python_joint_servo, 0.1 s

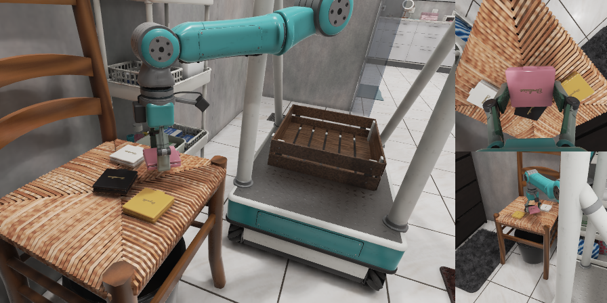R joints 41 13 71 0 -84 5, 703 -349 523, 0 0 -100, 72 70 0, 71. Camera 1163 -33 836, -84 -29 -47, -36 93 7
arm.servo_j([0.714, 0.230, 1.246, 0.001, -1.469, 0.087])
arm.gripper.move(0.071)

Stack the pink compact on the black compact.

arm.servo_j([0.724, 0.317, 1.141, 0.000, -1.453, 0.232])
arm.gripper.move(0.060)
